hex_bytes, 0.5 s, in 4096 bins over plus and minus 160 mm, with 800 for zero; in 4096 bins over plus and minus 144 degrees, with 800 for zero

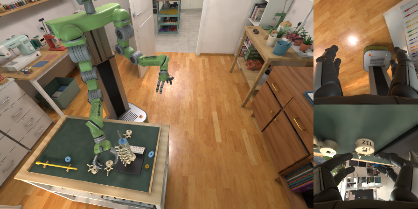R -328 827 315, 22 77 -60, 94 0 35, 55, tips 18 -36 136, 18 35 135, -18 35 135, -18 -35 135. L 20 783 946, 0 100 0, -63 0 -77, 126, tips 18 74 147, 18 -74 147, -18 -74 147, -18 74 147. Base. Camera 877, -4 72 69, 100 6 0

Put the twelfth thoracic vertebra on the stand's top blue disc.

85F7F289C800800800A7E8008747C08007967CC80079E7CE8008697CC800800800800800800000800800800800800800800800800800800800800800800
